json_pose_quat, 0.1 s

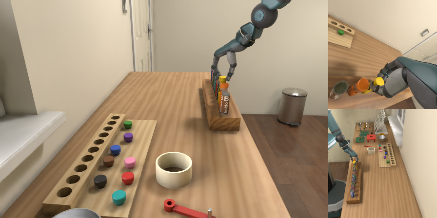R 500 -100 157, 0 0 -100, 97 -25 0, 22, tips 15 28 124, 24 65 126, 6 66 125. Base. Camera 257 750 394, 46 -80 -39, -87 -50 -1
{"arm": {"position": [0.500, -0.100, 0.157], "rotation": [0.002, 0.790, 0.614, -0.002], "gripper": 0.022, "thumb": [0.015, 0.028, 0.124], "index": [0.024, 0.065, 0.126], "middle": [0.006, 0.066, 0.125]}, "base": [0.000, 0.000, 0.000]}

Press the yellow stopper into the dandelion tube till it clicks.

{"arm": {"position": [0.500, -0.100, 0.150], "rotation": [0.001, 0.789, 0.615, -0.002], "gripper": 0.007, "thumb": [0.015, 0.038, 0.122], "index": [0.023, 0.059, 0.124], "middle": [0.006, 0.061, 0.123]}}
